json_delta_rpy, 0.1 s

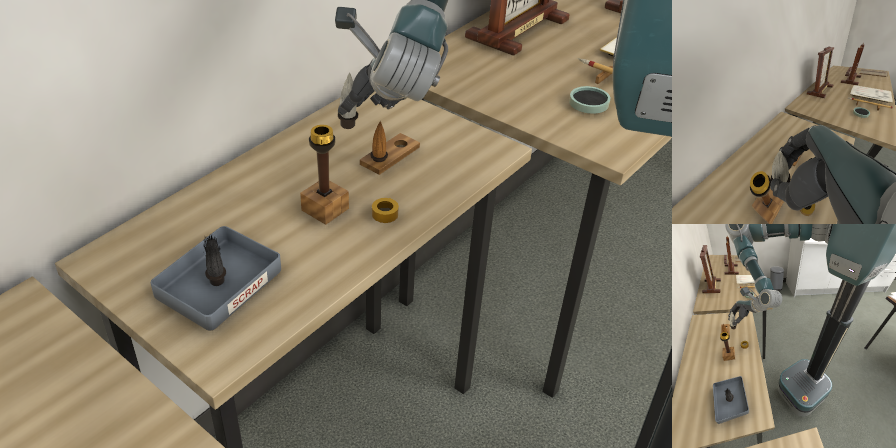R 476 -221 236, 62 -8 -78, -13 -99 0, 19, tips 15 29 124, 24 63 126, 6 63 125, -10 42 56, -22 42 51. Base. Camera 129 788 892, 27 -71 -65, -94 -33 -3

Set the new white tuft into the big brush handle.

{"arm": {"position": {"x": 3.6, "y": -0.9, "z": 0.1}, "rotation": {"roll": 0.4, "pitch": 0.5, "yaw": 0.0}, "grip": 0.04}}
